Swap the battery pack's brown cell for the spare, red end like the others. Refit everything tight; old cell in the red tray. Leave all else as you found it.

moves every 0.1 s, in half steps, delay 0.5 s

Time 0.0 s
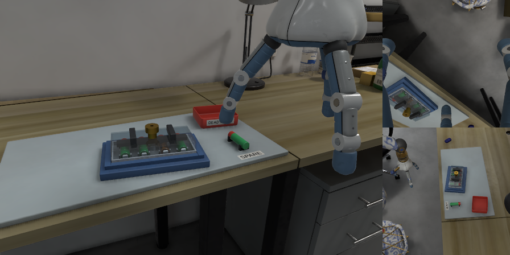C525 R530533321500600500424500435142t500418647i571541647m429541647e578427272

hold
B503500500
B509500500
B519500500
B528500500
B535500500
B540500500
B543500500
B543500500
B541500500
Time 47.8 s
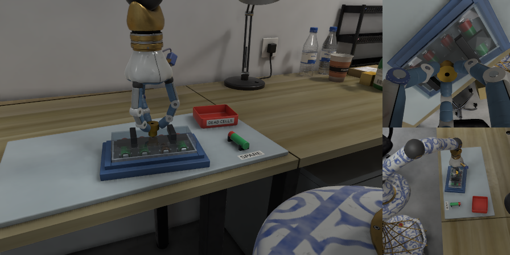C525 R479559381500600500557500418023t500482647i518510646m483510646e543455352

R502500500500538500500t500499500i501501500m499501500
R502502500500566500500t500498500i502501500m498501500
R502500500500590500500t500498500i502501500
R500498500500604500500t500493500i505503500m495503500
R500498500500606500500i503502500m495502500
R500498500500606500500
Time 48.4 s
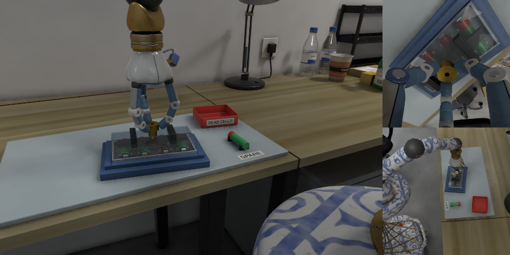C525 R479559381500600500544500410026t500480647i519511647m481510647e542454351

R498500500500606500500t500499500m499500500
R498498500502606500500
R500498500502604500500m501500500
R500498498500604500500
R500500500500606502500
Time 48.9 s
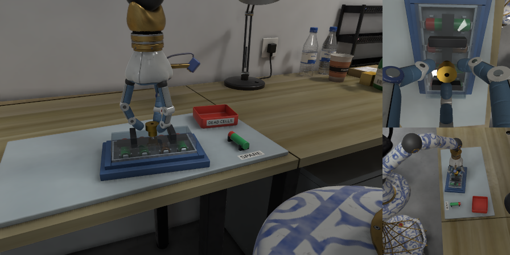C525 R479559381500600500457500410038t500473647i523513647m477513647e537451346

R498500500500608502500
R500500500500606500500
R500498500500604500500
R500498500500604500500
R500498500500606500500
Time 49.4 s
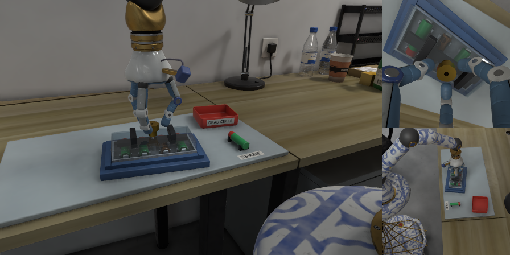C525 R479559381500600500401500485037t500473647i523513647m477513647e531448340

R500500500500606500500
R500500500502606502500
R500498500502606502500
R498498500500604500500
R498500500500604500500
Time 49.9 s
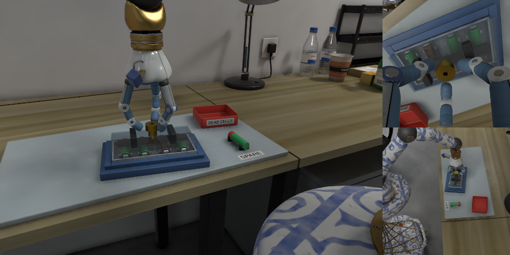C525 R479559381500600500432500573037t500473647i523513647m477513647e525448335

R500500500500606502500
R502498498500606502500
R500498498500606500500
R498500500500604500500
R498500500500604500500
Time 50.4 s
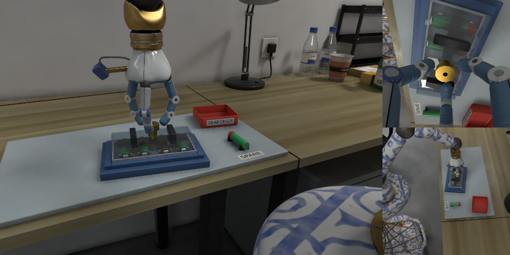C525 R479559381500600500522500598037t500473647i523513647m477513647e519448329

R500500500500606500500
R500500500500606502500
R500500500500606502500
R500498500500606500500
R500498500500598500500
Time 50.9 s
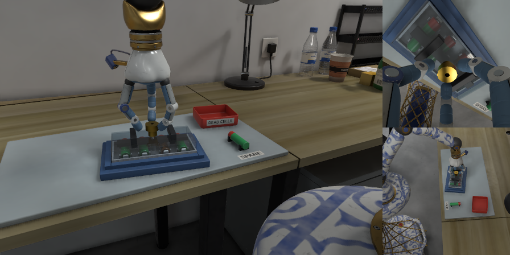C525 R479559381500600500593500536037t500473647i523513647m477513647e514449324

R500500500500562500500
R500500500500524500500
hold
hold
Rt500504500i497499500m503498500
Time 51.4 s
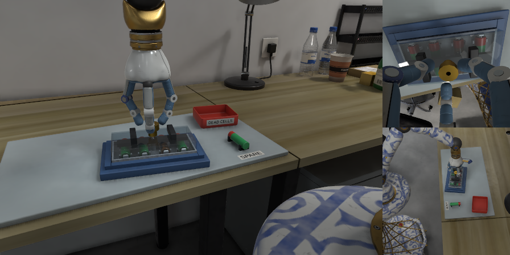C525 R479559381500600500584500445037t500473647i523513647m477513647e508452319

R500500500500494500500t500510500i492496500m507495500
R500500498500480500500t500512500i489494500m510494500
R502500498500464500500t500503498i496497498m504498498
R502500500500434498500t500503496i493496495m506497495
R500502500500408498500t500505495i491495493m508496494
R500500502500396500500i492496495m507497496
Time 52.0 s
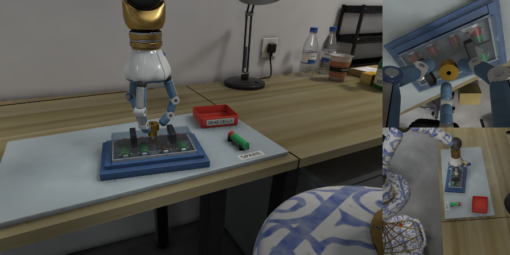C525 R479559381500600500578500437035t500475647i522513647m478513647e507452318

R500498500500394500500i491494496m509497497
R502498500500396500500t500506498i490493496m510496496
R502498500500396500500t500507497i490493495m511495495
R500498502500394500500
R500498502500394500500
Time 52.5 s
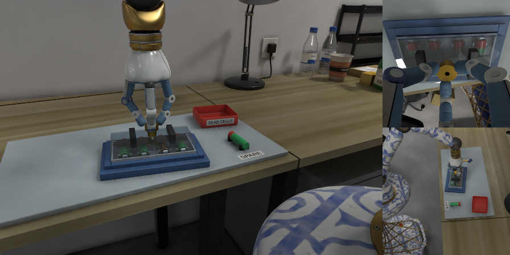C525 R479559381501600500599499488024t500481645i518511646m482509645e511450322

R500498500500394500500m511496495
R500500500500394498500
R500500500500394498500
R500500502500394500500
R500500500500396500500
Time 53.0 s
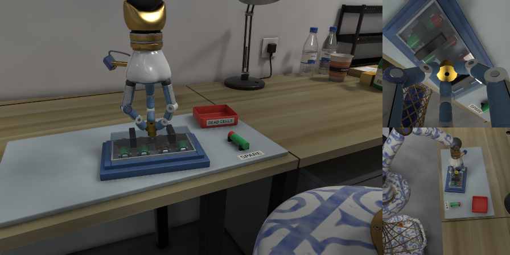C525 R479559381500600500566500575024t500481645i518510645m482509645e517448327

R500500500500394500500
R500500500500394498500
R502500500498394498500
R500500500498394500500
R500500500500394500500
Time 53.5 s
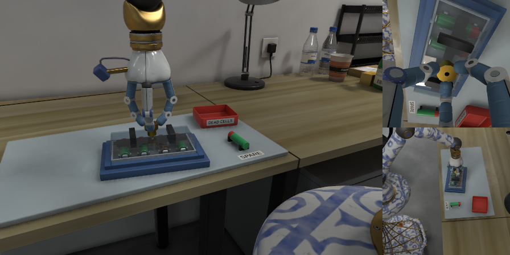C525 R479559381500600500475500597024t500481645i518510645m483509645e523447332

R500500500500394500500
R500500500500394498500
R502500500500394498500
R502500500498394500500i489495495m509494495
R502500500498394500500e527510527
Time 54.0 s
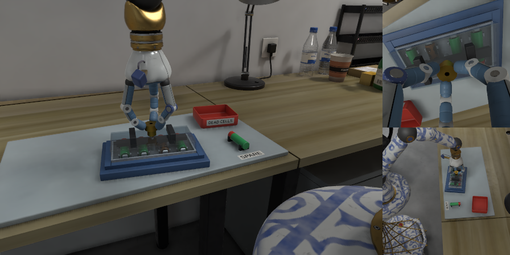C525 R479559381500600500406500534024t500481645i519510645m483509645e528448337

R500502500500394500500
R500502498500396498500
R502500498500394498500
R502500500500394500500
R502502500498394500500
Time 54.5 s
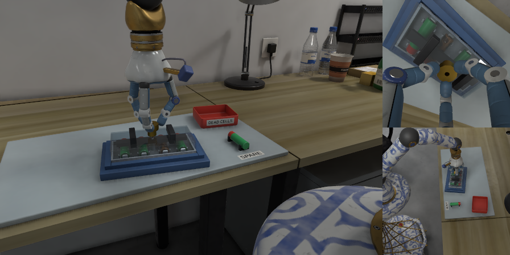C525 R479559381500600500419500441024t500481645i518510645m483509645e534450343

R500502500498394500500m511496495
R500502500500400500500
R502502500500438500500
R500500500500476500500
hold
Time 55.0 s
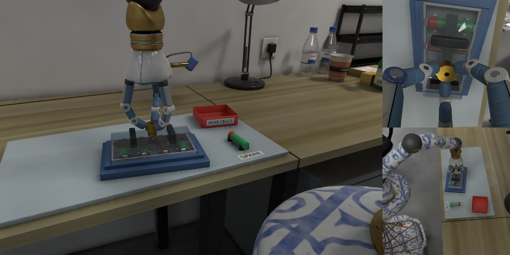C525 R479559381500600500503500400024t500481645i518510645m482508645e540453349

Ri491493495
Rt500503499i495496498m507498498
R502498500
R502496500t500504498i494496497
R500496500t500504498i494496497
